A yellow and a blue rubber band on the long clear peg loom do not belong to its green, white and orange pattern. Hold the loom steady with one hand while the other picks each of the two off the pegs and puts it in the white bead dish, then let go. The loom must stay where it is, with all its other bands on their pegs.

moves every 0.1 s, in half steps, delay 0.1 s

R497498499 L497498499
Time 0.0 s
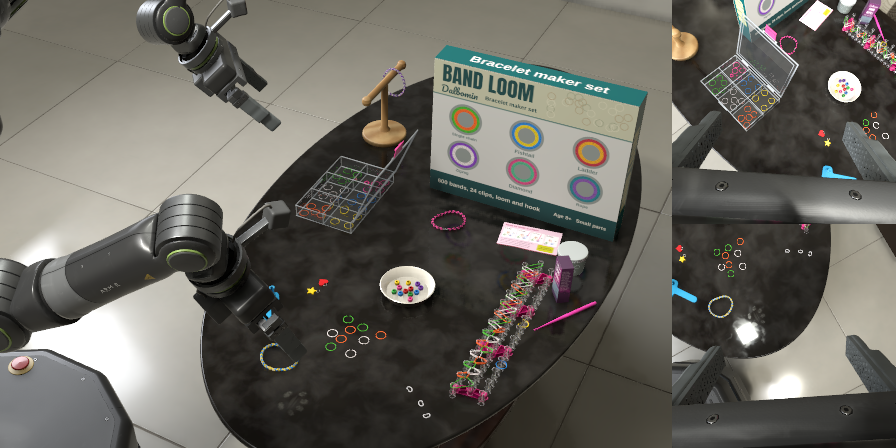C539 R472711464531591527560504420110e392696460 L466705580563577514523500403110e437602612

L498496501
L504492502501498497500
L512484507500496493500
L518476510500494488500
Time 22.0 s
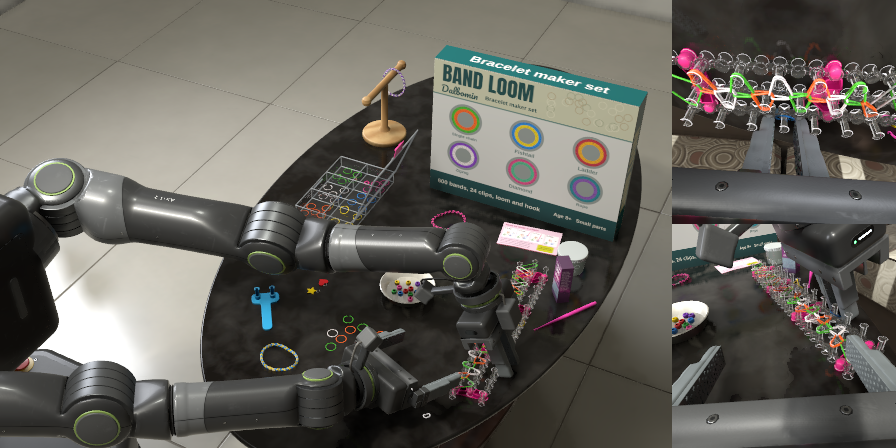C539 R526770505574529561563499423110e412745464 L556777503535592481547500588017e467735535

hold
hold
hold
hold
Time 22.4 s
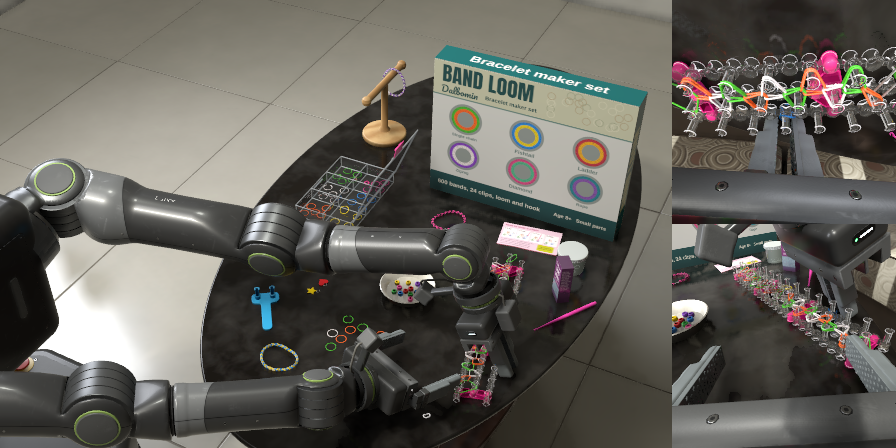C539 R526771505574529561563500423110e412745464 L556777503535592481547500588011e467736535

hold
hold
hold
hold
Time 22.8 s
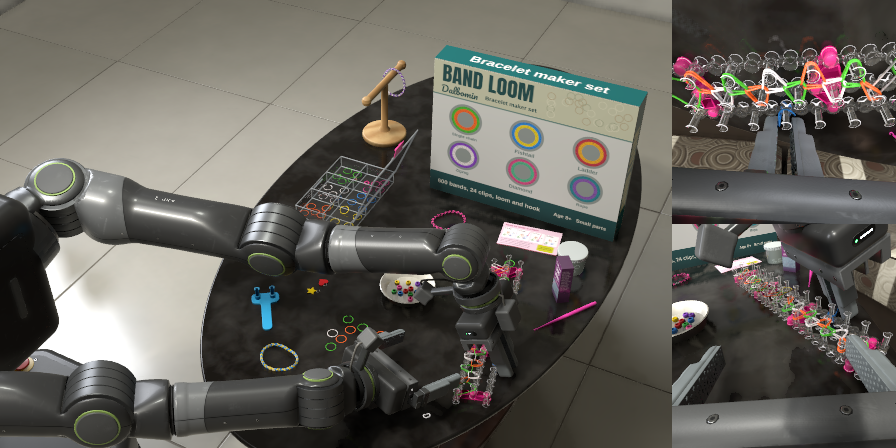C539 R526771505574529561563500423110e412745464 L556777503535592481547500588011e467736535

hold
hold
hold
hold
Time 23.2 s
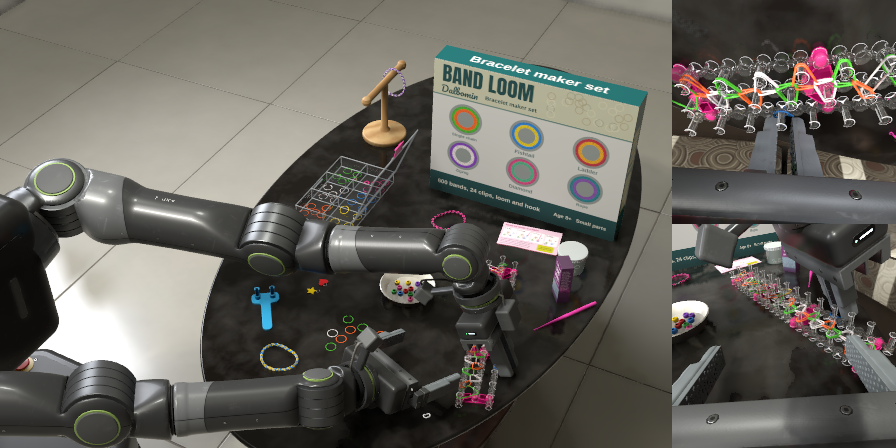C539 R526771505574529561563500423110e412745464 L556777503535592481547500588011e467736535

hold
hold
hold
hold
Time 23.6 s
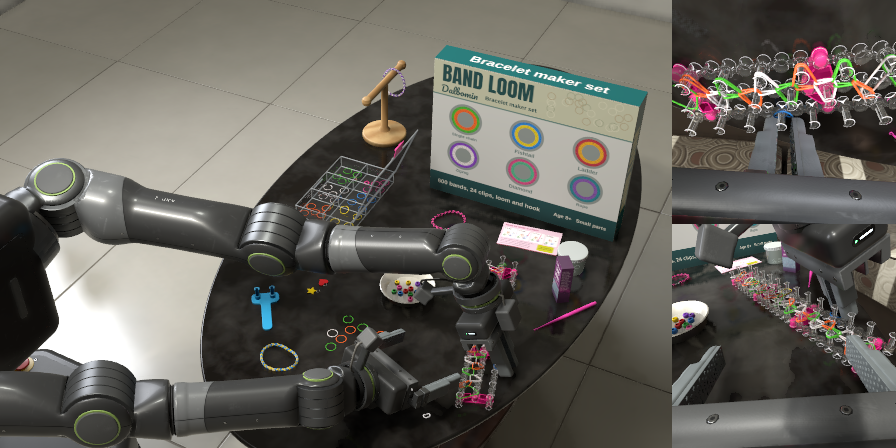C539 R526771505574529561563500423110e412745464 L556777503535592481547500588011e467736535

hold
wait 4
R493494500 L496496500
R493490500 L498494501
R492488498 L498492501
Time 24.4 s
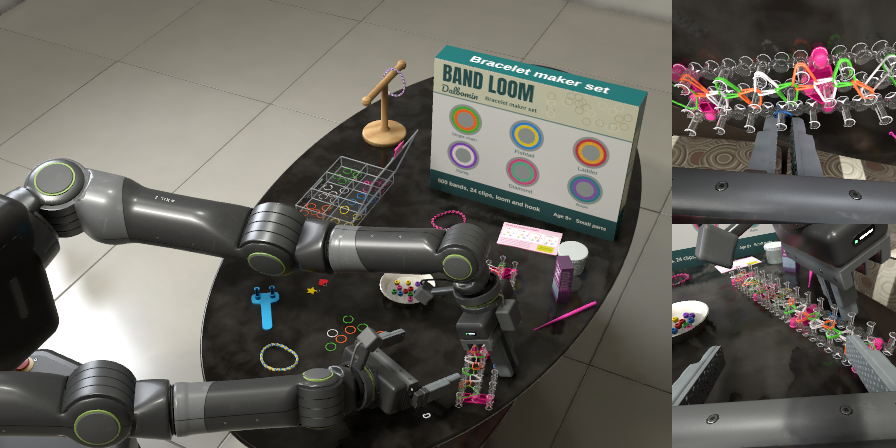C539 R526770505574529561563500423110e412745464 L556777503535592481547500588011e467735535

R493488497 L497488499
R496492493502504499500 L494484499
R498494489503506498500 L492478503500498500506
R500498488502506496500 L496472512500494500500e503500508
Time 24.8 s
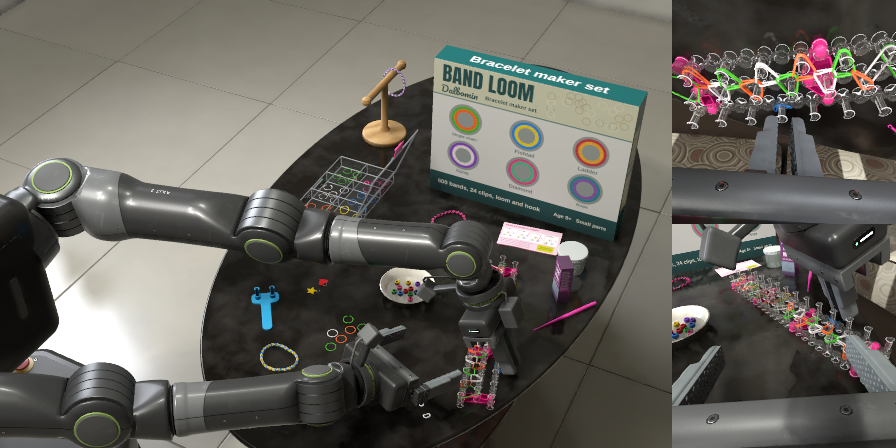C539 R526769504575529560562500422110e412748463 L557774503535592481547500588011e467726533

R501496487501506497500 L498466523499490498500e505520518
R500498486502506499500 L498470542502488499500
R501498487501506497500 L498476556502488499500
R497498492501504497500 L500484562499488498500
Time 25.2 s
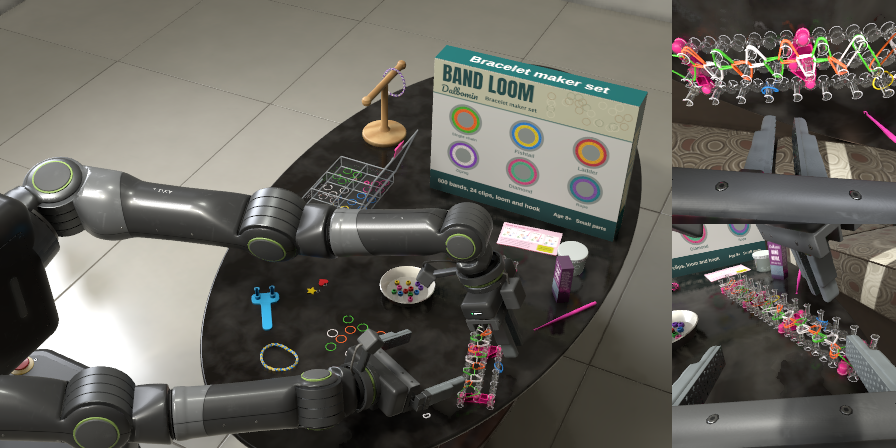C539 R528769502578527557559500419110e412747463 L558768508537592484541500591017e468730537

R493498497 L501492564499488498500
L502500563500488500500
L503508560500488500500
R493498500 L502514544499488498500
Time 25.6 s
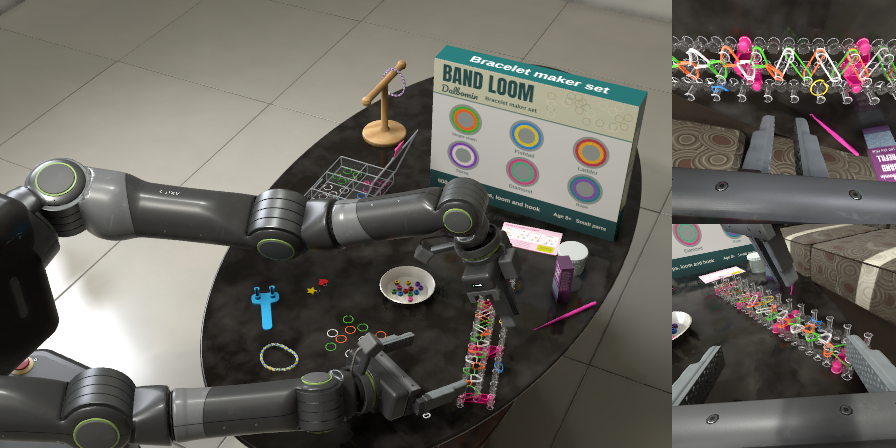C539 R528769501579526556558500418110e412747463 L559767522539591487532500595017e469737546

L499516524499490498500
L497510509
hold
hold
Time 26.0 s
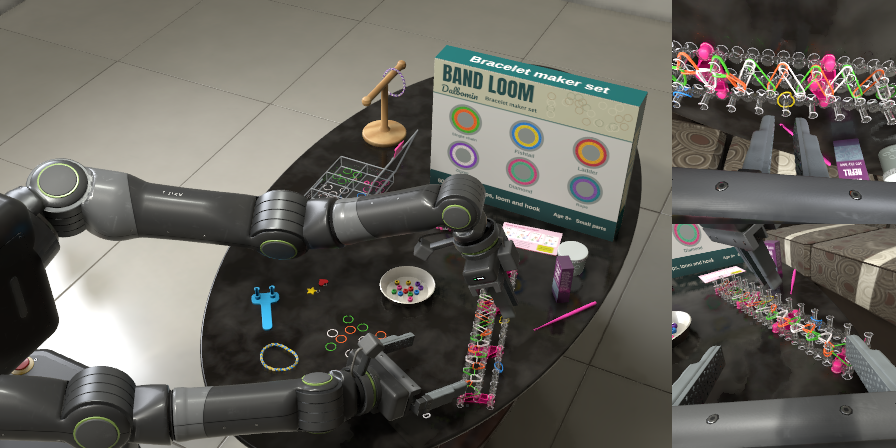C539 R528769501579526556558500418110e412747463 L560770528540591489526500597017e469741550

hold
hold
hold
L499496498
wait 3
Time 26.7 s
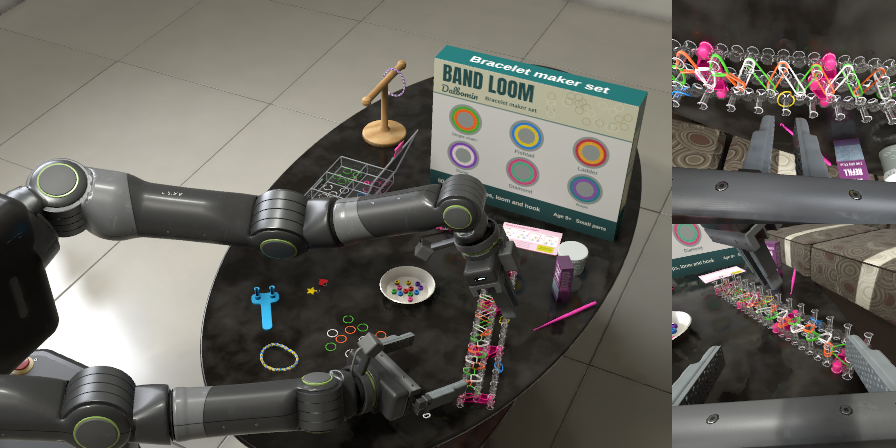C539 R528769501579526556558500418110e412747463 L560770528540591489526500597017e469740550

R492498498 L497502499
R492500498 L499508498500498500500
L499510498
R492500498 L497508499
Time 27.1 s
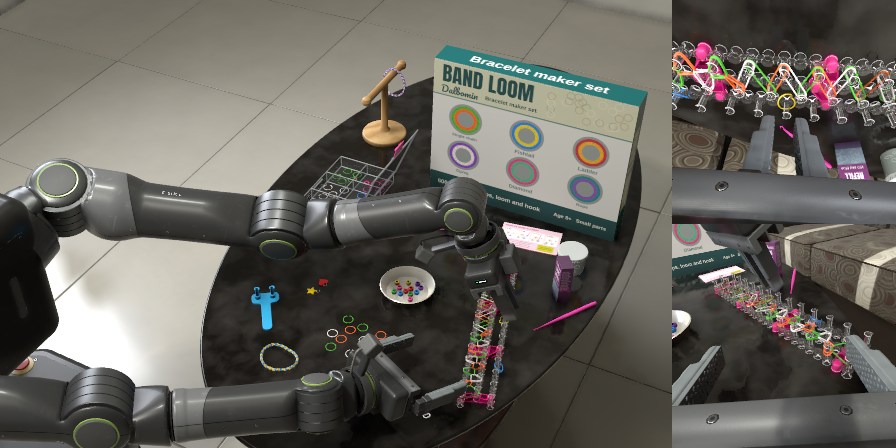C539 R528770501579526556558500418110e412747463 L560772528540591489525500597017e469740550

R492500498 L498506501
L498504501
R493498500
L496500500
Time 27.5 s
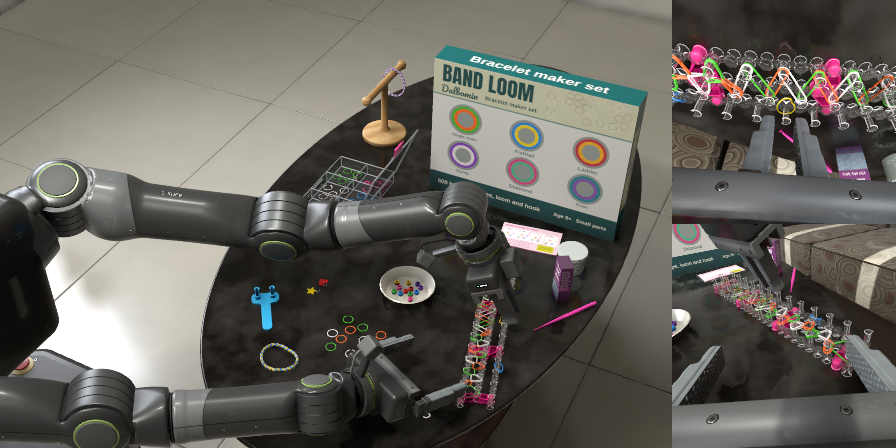C539 R528770501579526556558500418110e412748463 L561773528540591489525500597017e469740549

hold
R492498498
hold
hold
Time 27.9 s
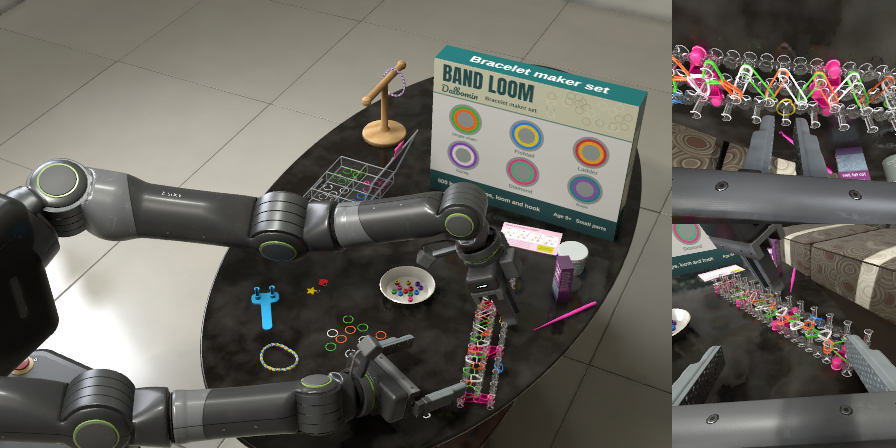C539 R528770501579526556558500418110e412748463 L561774528540591489525500597017e469741549

L496500500
R493500500 L496502500
L496502500
L496502500
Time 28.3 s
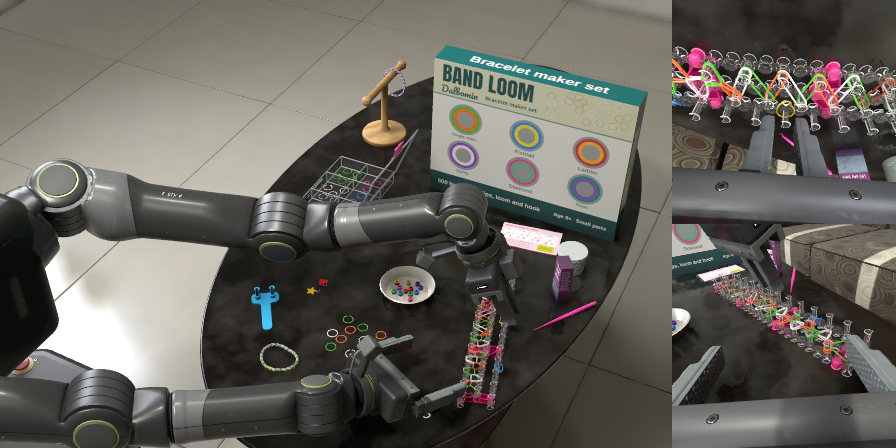C539 R528770501579526556558499418110e412748463 L561774528540591489525500597017e469741550

hold
L496500500
hold
hold
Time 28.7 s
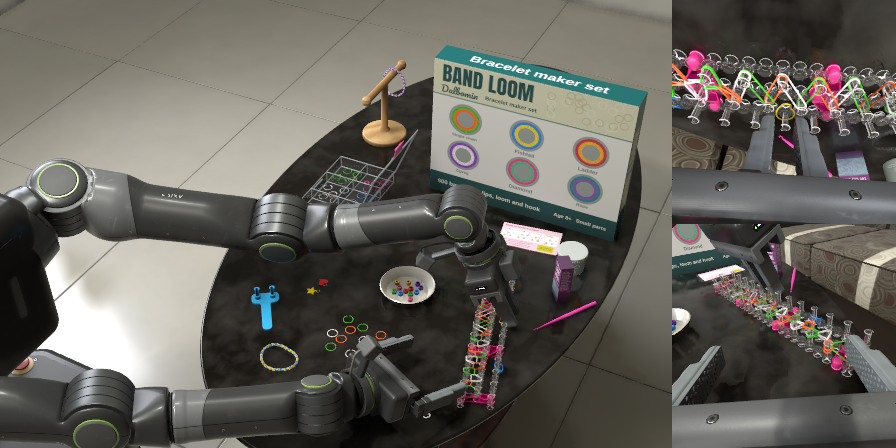C539 R528770501579526556558499418110e412748463 L560775528540591489525500597017e469742550

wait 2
L497498499500500500497
hold
L496498500
L496498500
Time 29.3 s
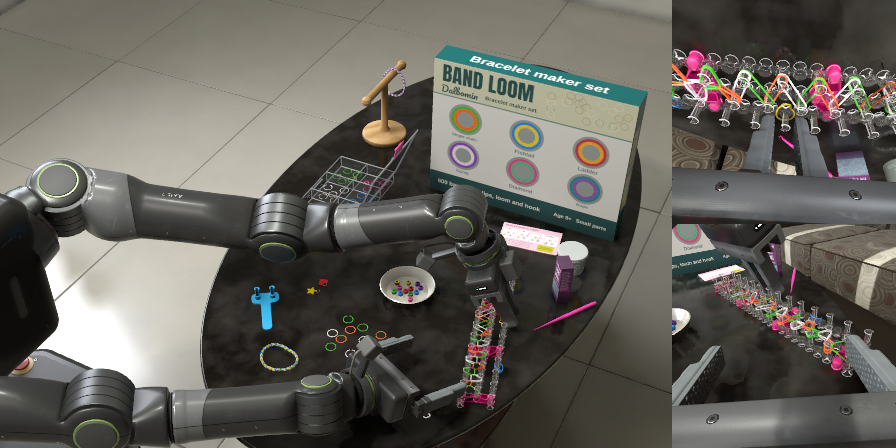C539 R528770501579526556558499418110e412748463 L561775528540591489525500597017e469742550

hold
L496498500502500499497
hold
L497498499500500500497
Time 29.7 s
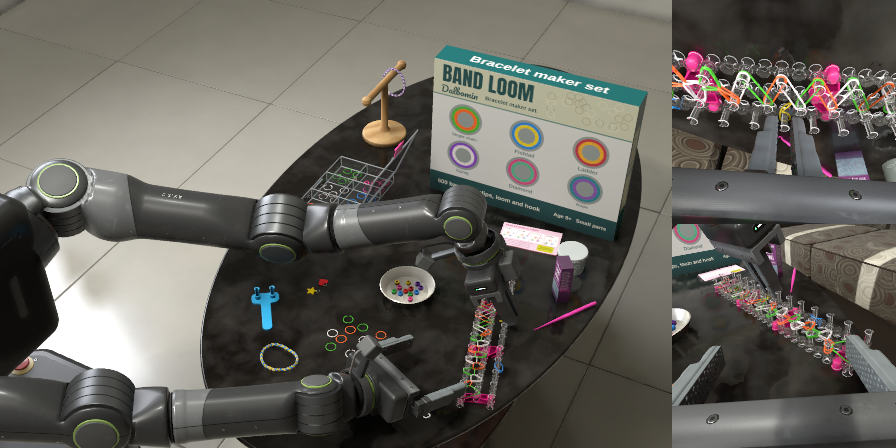C539 R528770501579526556558499418110e412748463 L560775528540591490525500597011e469742550

hold
L497498499500500500503
hold
hold
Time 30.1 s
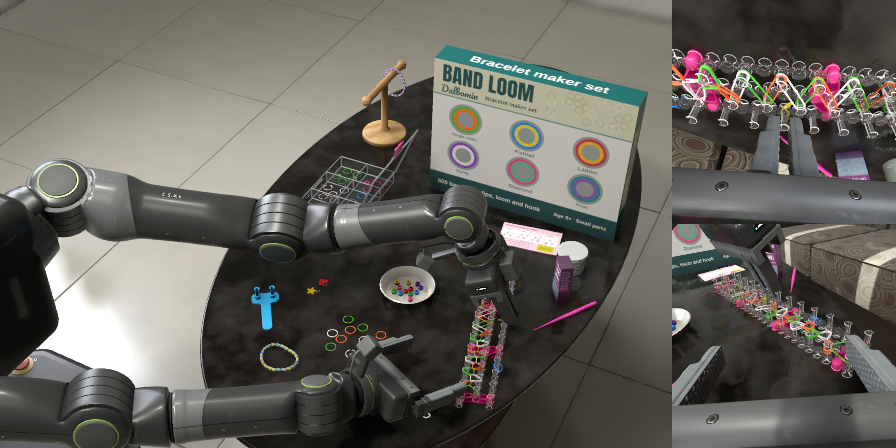C539 R528770501579526556558499418110e412748463 L561775528540591490525500597007e469742550

L496498500
hold
hold
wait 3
L497496499
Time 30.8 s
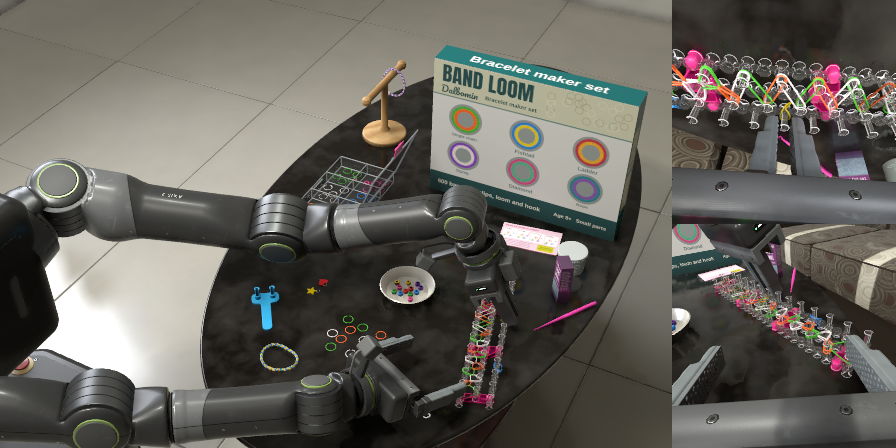C539 R528770501579526556558499418110e412748463 L560775528540591490525500597010e469742550

L497494499
L497494499
L497494499
L499494498
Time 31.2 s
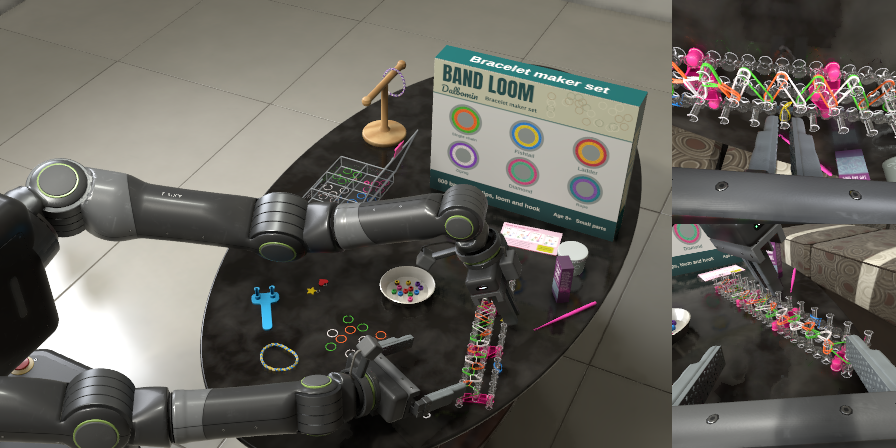C539 R528770501579526556558499418110e412748463 L561774528540591490525500597010e469741549

hold
L499496498
hold
L496496500
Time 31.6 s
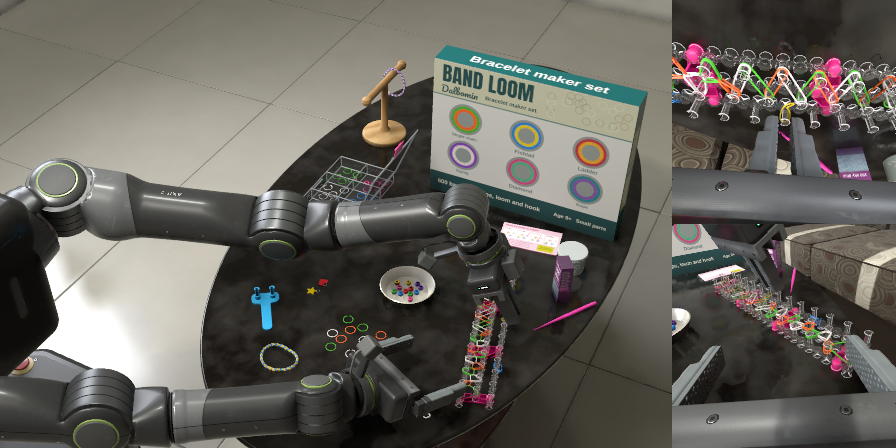C539 R528770501579526556558499418110e412748463 L561774528540591490525500597010e469740549

hold
hold
L497496499
hold
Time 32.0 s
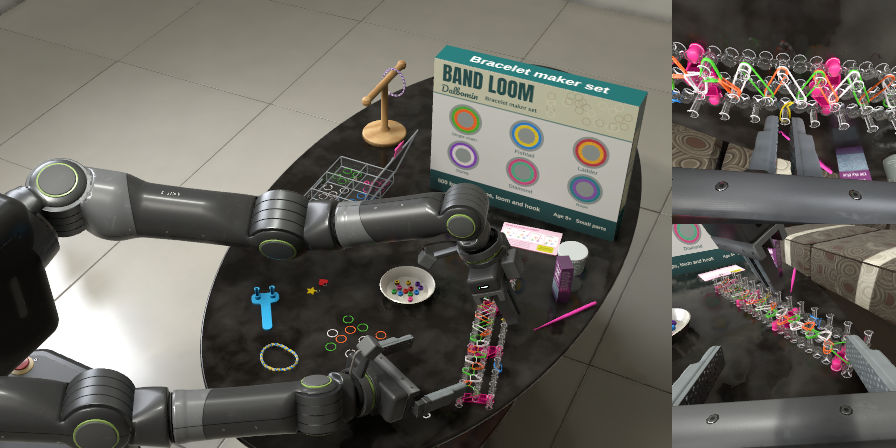C539 R528770501579526556558499418110e412748463 L561774528540591490525500597010e469739549

L497494499
L497494499
L497492499
L497494499
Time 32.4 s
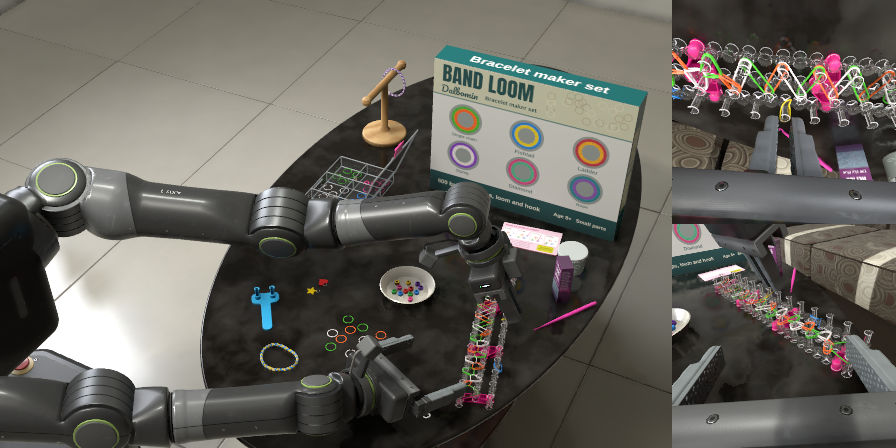C539 R528770501579526556558499418110e412748463 L562773528540591490525500597010e469738548

hold
hold
hold
L497496499
L497494499500500500497
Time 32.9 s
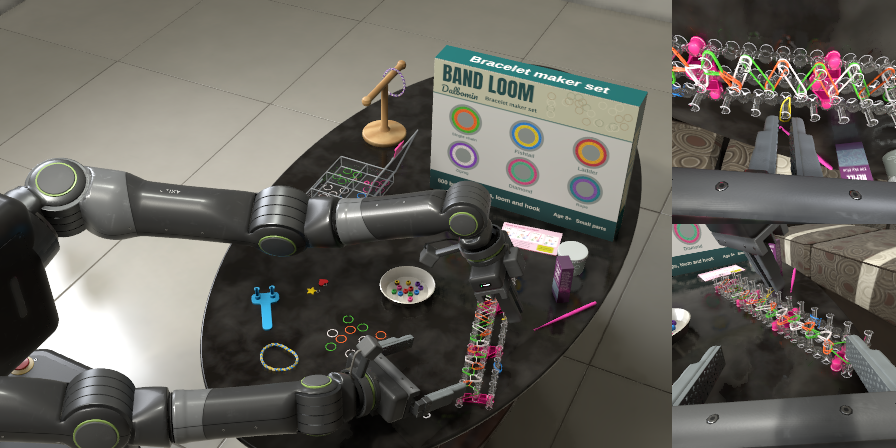C539 R528770501579526556558499418110e412748463 L562773528540591490525500597010e469737548

L494494499500500500508
hold
L496498500500500500497
L496498500500500500497
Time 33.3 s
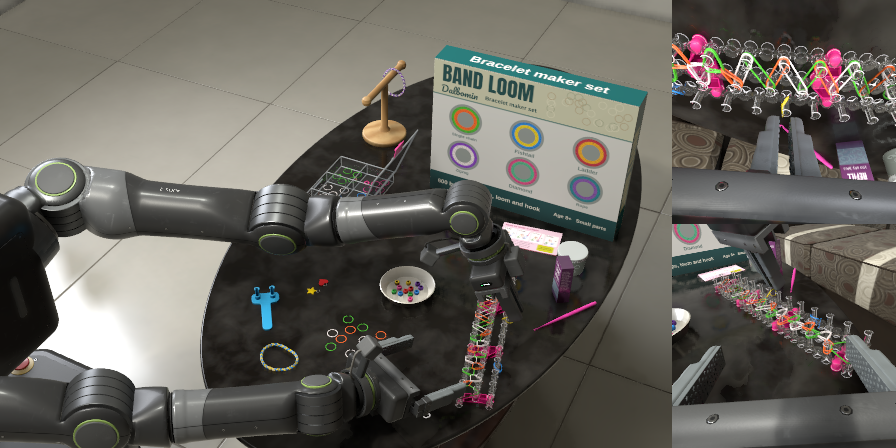C539 R528770501579526556558499418110e412748463 L562772528540591490525500597008e469736547

hold
hold
hold
hold
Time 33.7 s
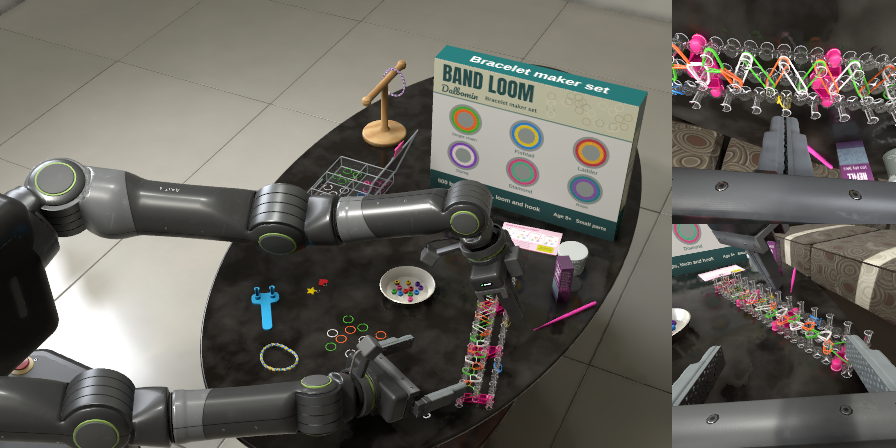C539 R528770501579526556558499418110e412748463 L562772528540591490525500597001e469735547

hold
hold
hold
L494498502
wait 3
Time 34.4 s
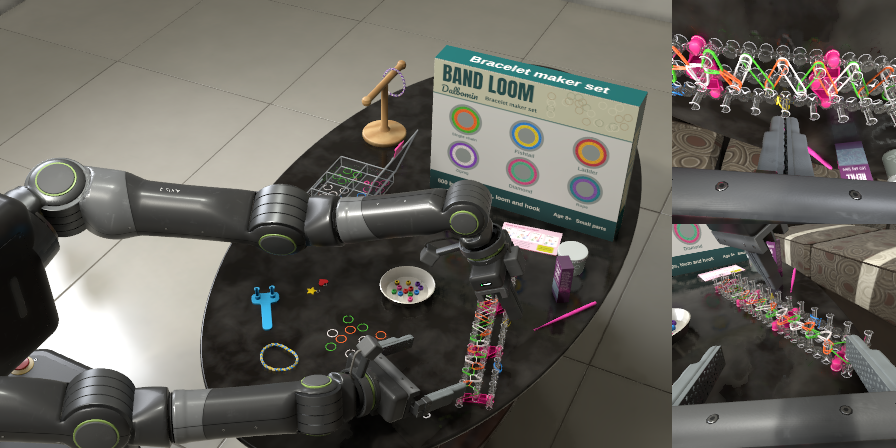C539 R528770501579526556558499418110e412748463 L562772528540591490525500597001e469736548

L496498500500502500511
L497500499
L499506498
L499510498
L499510498
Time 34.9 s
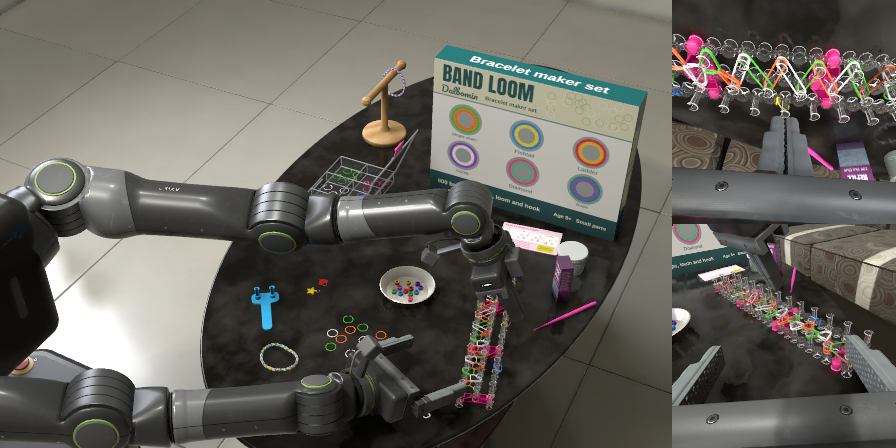C539 R528770501579526556558499418110e412748463 L562773528539591489526500597001e469734547

L497510499
L496506500
L494504502
L491500501
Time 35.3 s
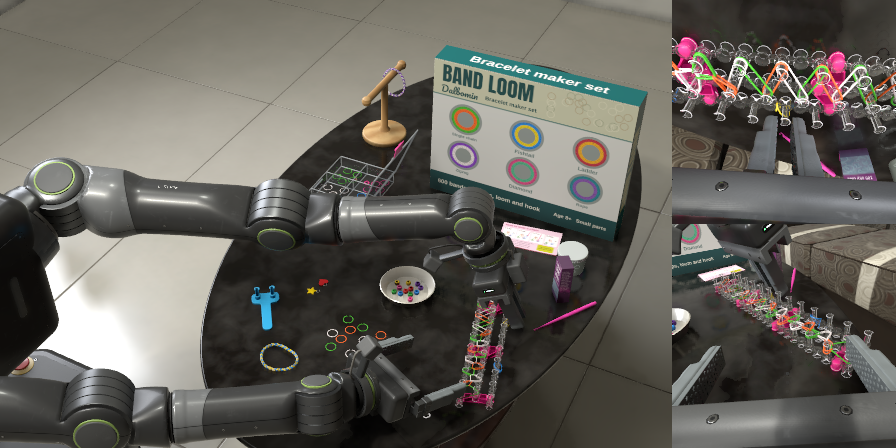C539 R528770501579526556558499418110e412748463 L563776528539591489526500597012e469732546

hold
L491498501
hold
hold
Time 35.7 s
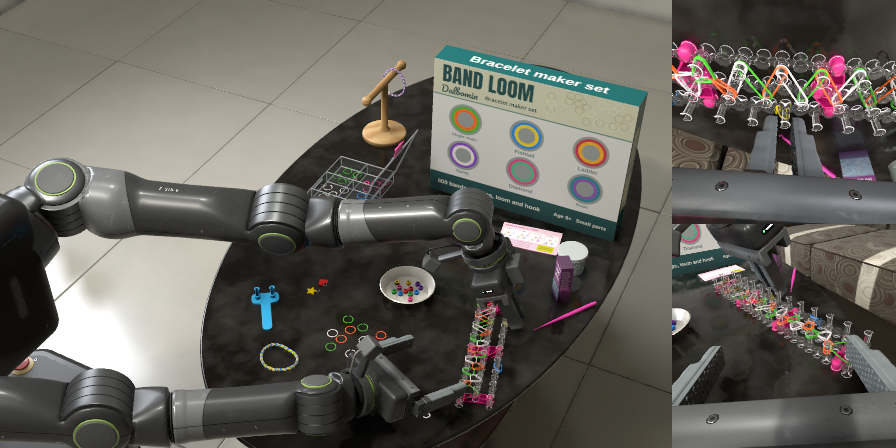C539 R528770501579526556558499418110e412748463 L563776528539591489526500597012e469735547

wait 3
L494498499
hold
L493498497
hold
L496498498
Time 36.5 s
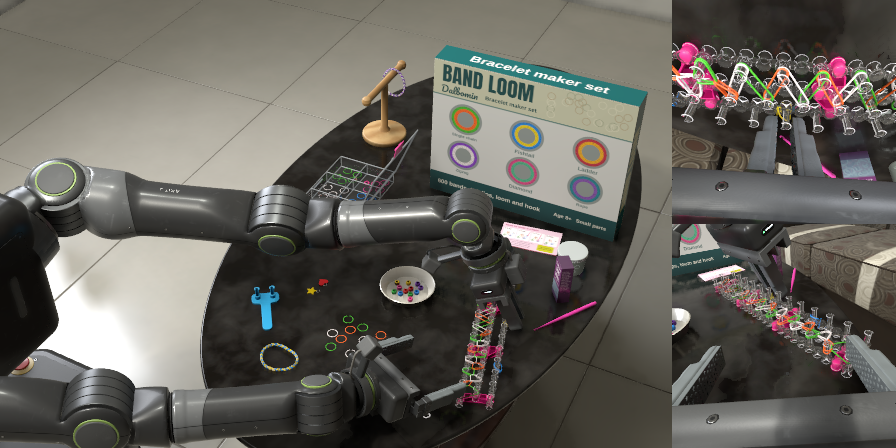C539 R528770501579526556558499418110e412748463 L562776527539591489526500597012e469736547

L496498498
hold
L494498499
hold
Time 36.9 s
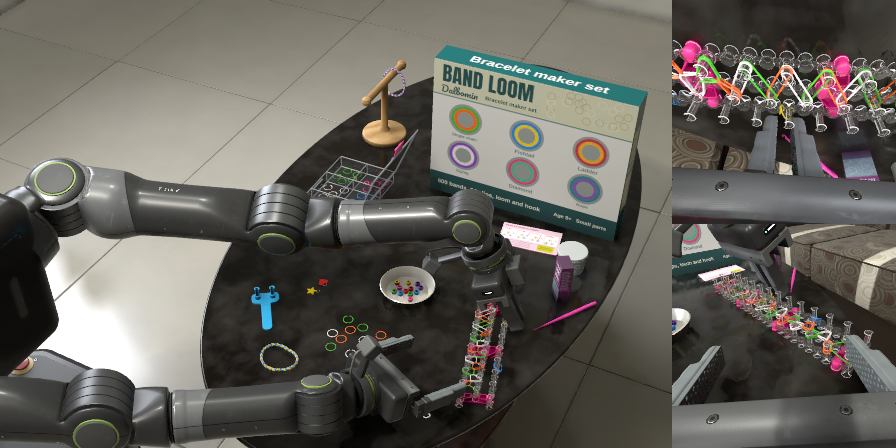C539 R528770501579526556558499418110e412748463 L563776527539591489526500597012e469734546

hold
hold
L494498499
hold
L494498499
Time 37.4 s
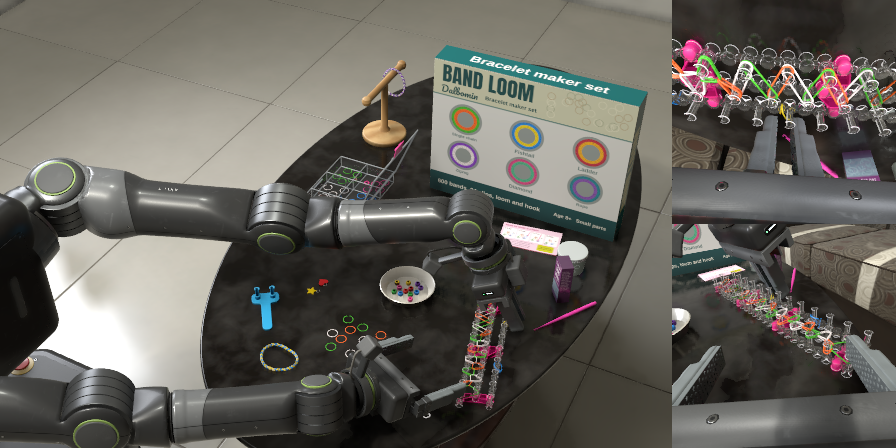C539 R528770501579526556558499418110e412748463 L563776527539591489526500597012e469734546

L496498498
L495496496
hold
L493498500
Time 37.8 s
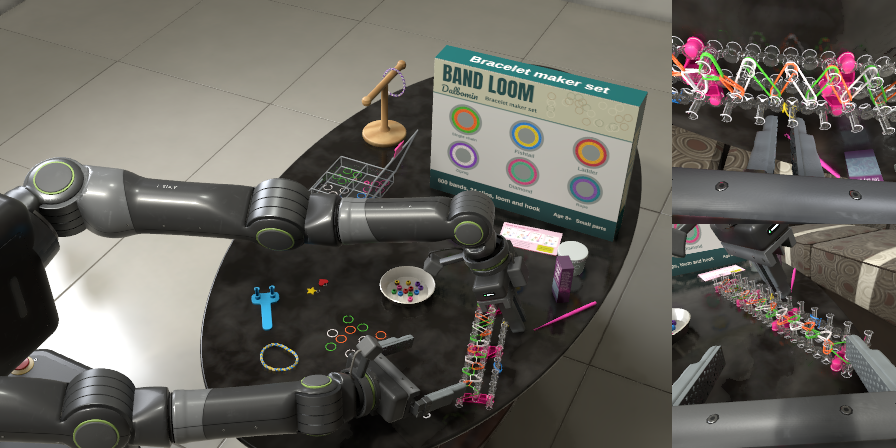C539 R528770501579526556558499418110e412748463 L563776526539591489526500597012e469731544

L493498500
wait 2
L493498500
hold
L491498501
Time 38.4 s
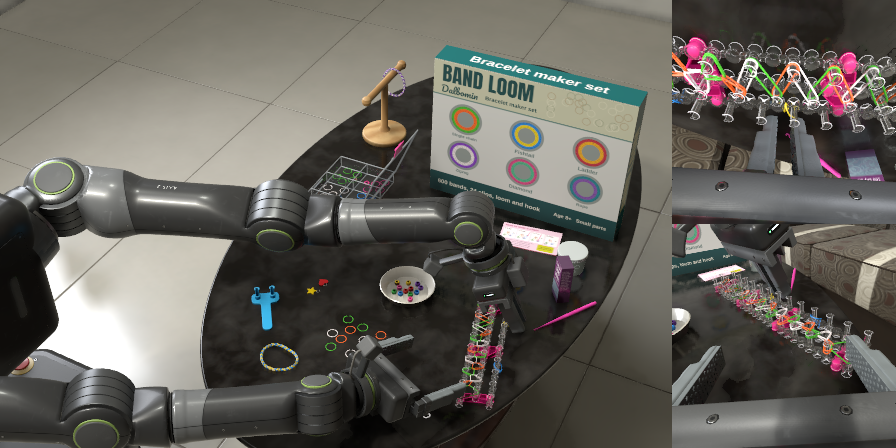C539 R528770501579526556558499418110e412748463 L563776526539591489526500597012e469731544

hold
hold
L494498499
hold
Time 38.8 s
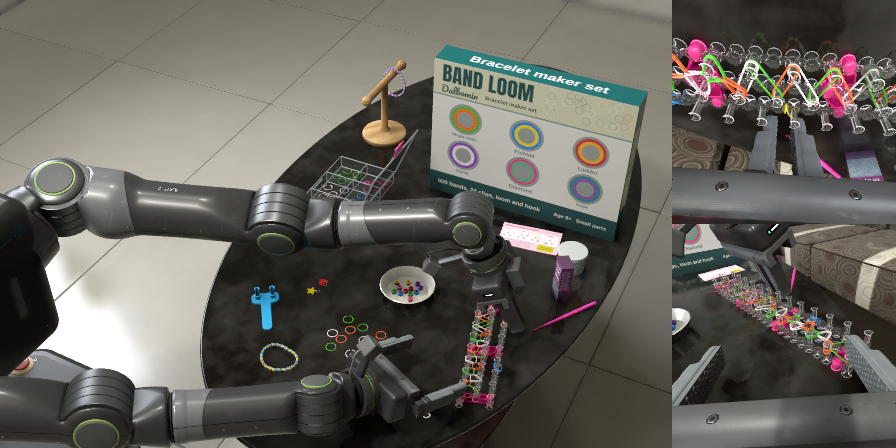C539 R528770501579526556558499418110e412748463 L563776526539591489526500597012e469734545

hold
L494494502
L492492503499500498500
L493488504500500496500
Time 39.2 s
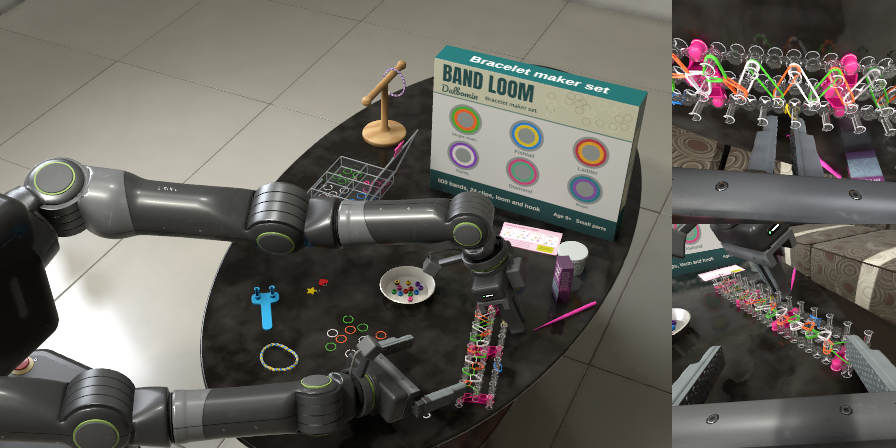C539 R528770501579526556558499418110e412748463 L563776526540591489526500597012e469735546

L493486507498500494500
L493484507497500492500
L493488507497500492500
L492492505499500491500
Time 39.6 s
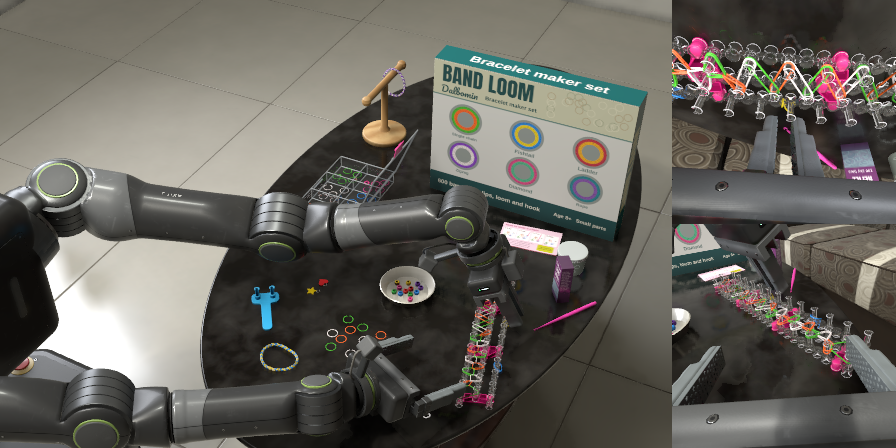C539 R528770501579526556558499418110e412748463 L562773527543589488526500597012e469742549

L489494505499500491500
L486498504497500492500
L485500503497500492500
L485502503
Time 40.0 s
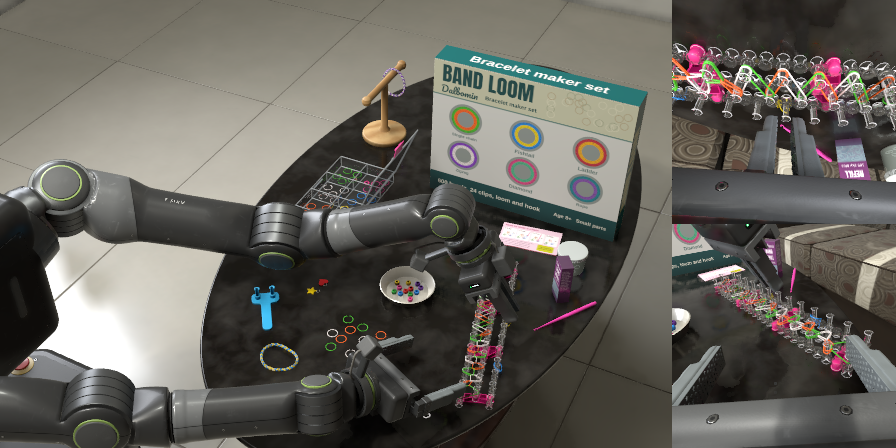C539 R528770501579526556558499418110e412748463 L560772528549586487526500597012e467751555

L487504501499500498500
L491504501
L497504502
hold
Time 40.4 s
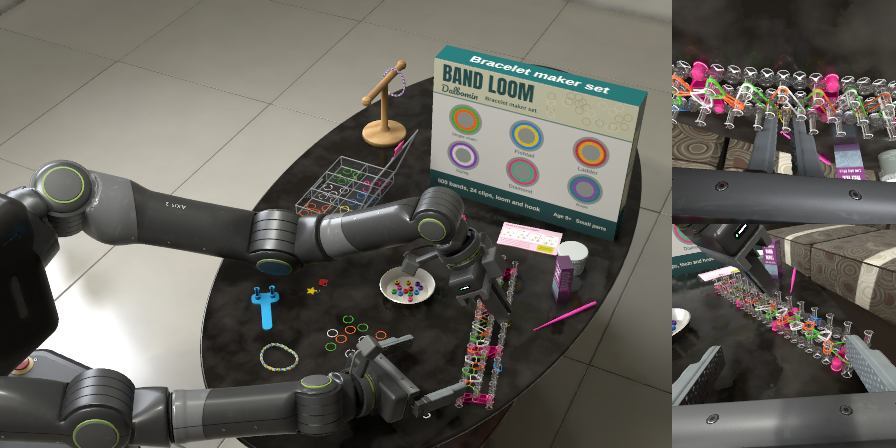C539 R528770501579526556558499418110e412748463 L558774528551585486526500597012e466756558

L500502500
hold
L502498499
L503496498
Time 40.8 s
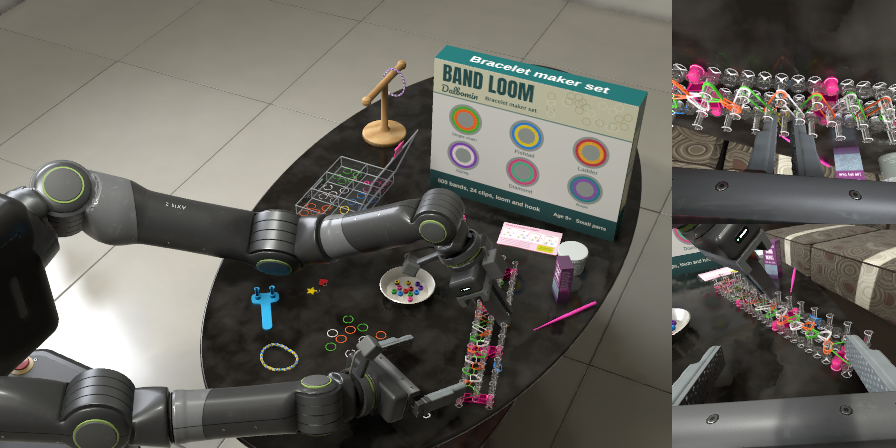C539 R528770501579526556558499418110e412748463 L558775529551585486526500597012e466755557

L503496498
L503498498
hold
hold
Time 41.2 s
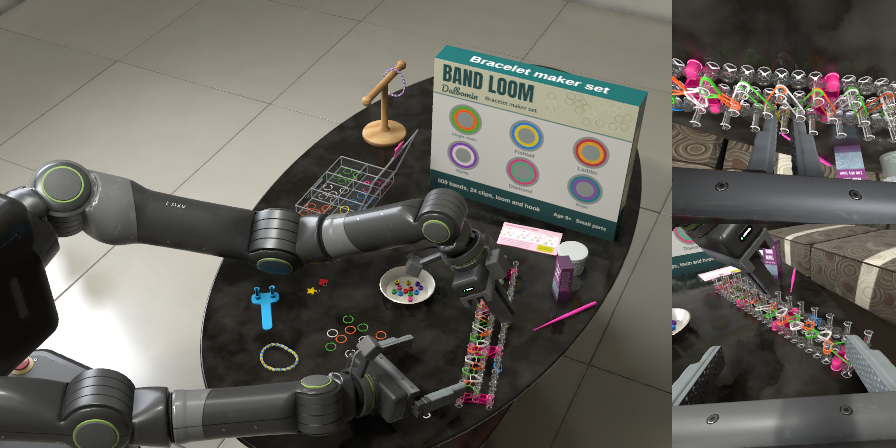C539 R528770501579526556558499418110e412748463 L559775528551585486526500597012e467754556

hold
hold
L500498500
L502498499
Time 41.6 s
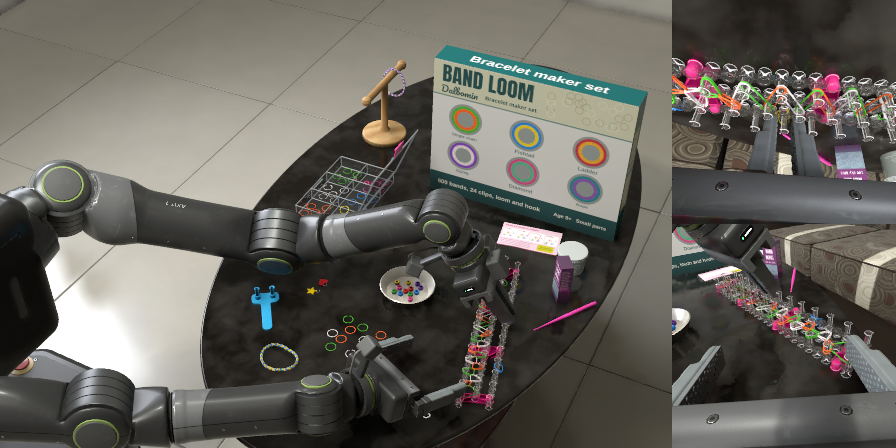C539 R528770501579526556558499418110e412748463 L559775528551585486526500597012e467754556

L502498499
L500498500
hold
hold
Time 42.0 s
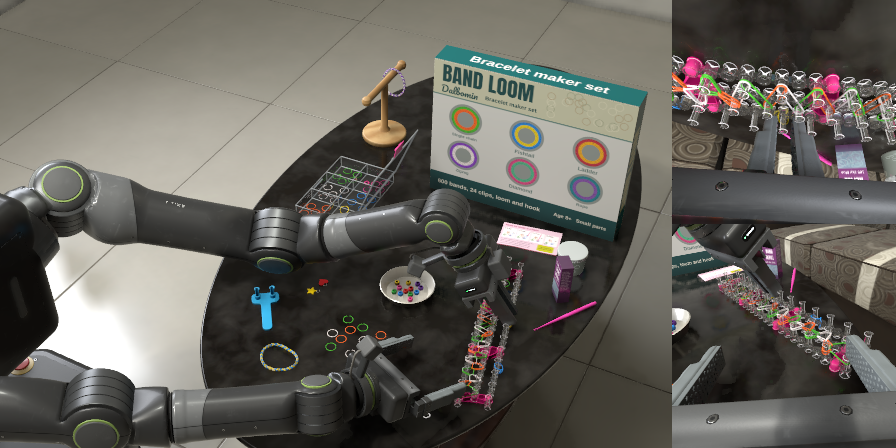C539 R528770501579526556558499418110e412748463 L560774528551585486526500597012e467753556

hold
hold
hold
hold
hold
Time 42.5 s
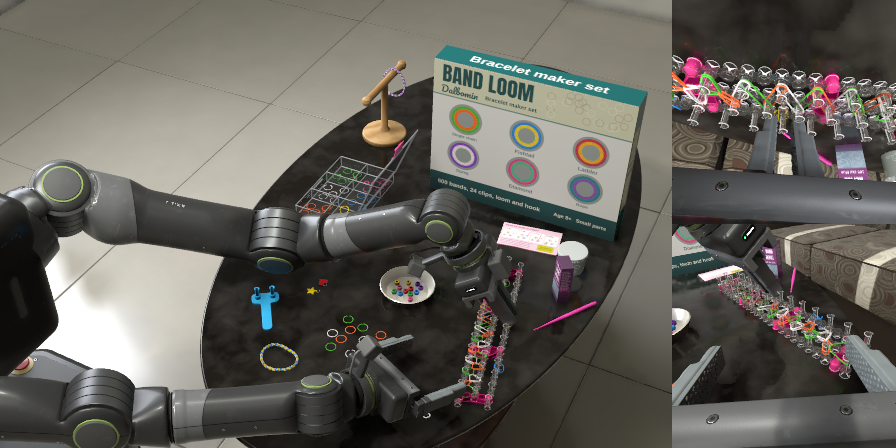C539 R528770501579526556558499418110e412748463 L560774528551585486526500597012e467753556

hold
hold
hold
hold
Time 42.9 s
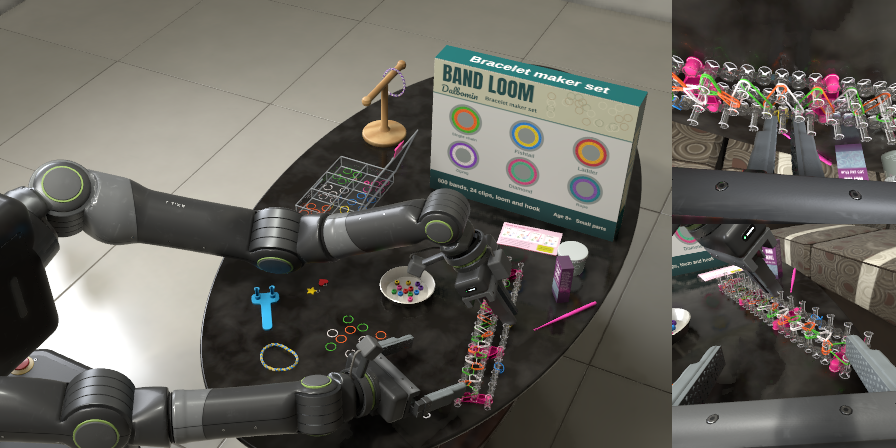C539 R528770501579526556558499418110e412748463 L560774528551585486526500597012e467753556

hold
hold
hold
hold
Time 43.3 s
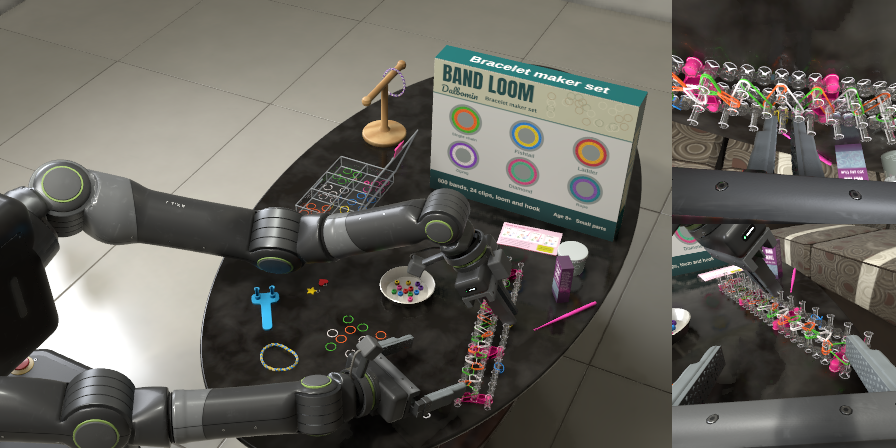C539 R528770501579526556558499418110e412748463 L560774528551585486526500597012e467753556

hold
hold
hold
hold
hold
